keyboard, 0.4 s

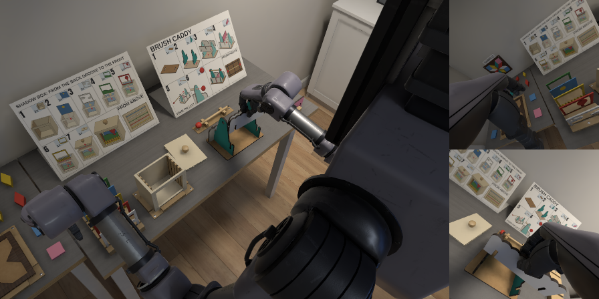R 122 823 807, -4 100 5, -67 -7 74, 0, tips 15 39 124, 21 54 125, 5 53 125, -12 43 56, -28 40 51. L -343 737 346, 0 100 0, 78 0 -63, 96, tips 15 12 123, 26 -105 124, 5 -106 125, -16 -106 122, -40 -102 103. Base. Camera 1828, 4 79 61, 100 -5 0

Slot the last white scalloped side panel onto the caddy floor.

R> a7 f45 s7
